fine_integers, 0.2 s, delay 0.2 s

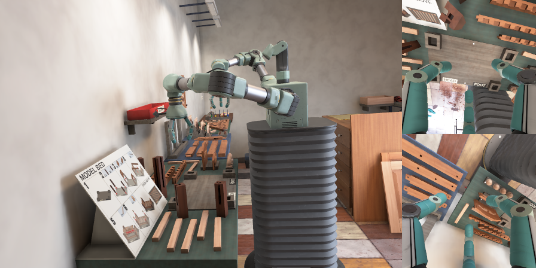R 364 -322 339, 0 0 -100, 0 100 0, 75, tips 0 -52 147, 37 21 147, -37 21 147. L 521 271 260, 0 -1 -100, 66 -75 0, 76, tips 0 52 147, 37 -21 147, -37 -21 147. Base. Camera 238 1597 506, 13 -98 -17, -99 -12 -8
36364,-32160,33946,4,-31396,-40,7514,0,-5201,14675,3671,2114,14686,-3670,2113,14686,52109,27062,25977,29367,11067,-95,7570,0,5222,14697,3692,-2137,14696,-3693,-2136,14696,0,0,0

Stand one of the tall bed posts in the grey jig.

36390,-32103,33951,5,-31386,-26,5366,0,-3419,14677,2988,1649,14692,-2987,1748,14692,60228,32753,23490,27073,15896,36,5274,0,3462,14698,2905,-1668,14700,-2906,-1667,14700,-5,3,-1
